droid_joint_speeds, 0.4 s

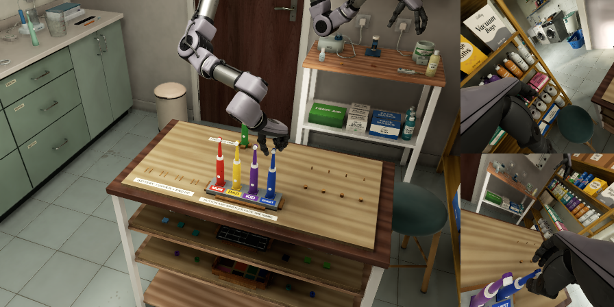R joints 10 42 77 84 -82 -85, 440 -450 231, 7 8 -99, 30 95 10, 31, tips 15 24 124, 23 70 125, 5 70 125, -11 40 66, -27 38 59. L joints 24 2 120 2 -107 1, 520 278 461, 0 0 -100, -100 0 0, 96, tips 15 12 123, 26 -105 124, 5 -106 125, -16 -106 122, -40 -102 103. Torso joints 781. Base. Camera 1024 -1324 953, -54 61 -58, 75 66 0

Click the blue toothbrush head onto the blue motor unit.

[-0.04, 0.10, 0.15, 0.08, 0.00, 0.12, 0.67, 0.000, 0.000, 0.000, 0.000, 0.000, 0.000, 0.000, 0.000, 0.000, 0.000, 0.000, 0.000, 0.000, 0.000, 0.000, 0.00, 0.00, 0.00, 0.00, 0.00, 0.00, 0.00, 0.000, 0.000, 0.000, 0.000, 0.000, 0.000, 0.000, 0.000, 0.000, 0.000, 0.000, 0.000, 0.000, 0.000, 0.000, 0.000, 0.000, 0.000, 0.000]
